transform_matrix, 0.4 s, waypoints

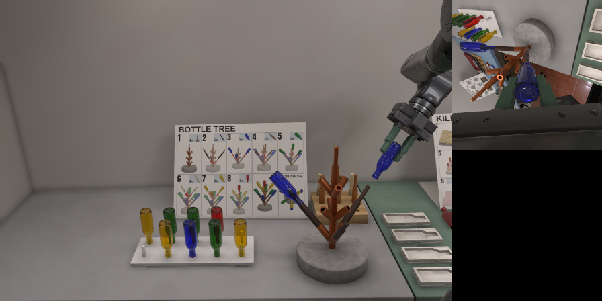R 405 -363 262, 21 67 -72, -66 -45 -61, 32. Base. Camera -10 685 712, 64 -67 -37, -73 -68 -5
matrix: 0.724 -0.657 0.210 0.405 -0.599 -0.446 0.665 -0.363 -0.344 -0.607 -0.716 0.262; gripper: 0.032
base: 0.000 0.000 0.000

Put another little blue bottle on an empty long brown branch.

matrix: 0.726 -0.656 0.208 0.412 -0.594 -0.446 0.669 -0.345 -0.347 -0.609 -0.713 0.244; gripper: 0.026
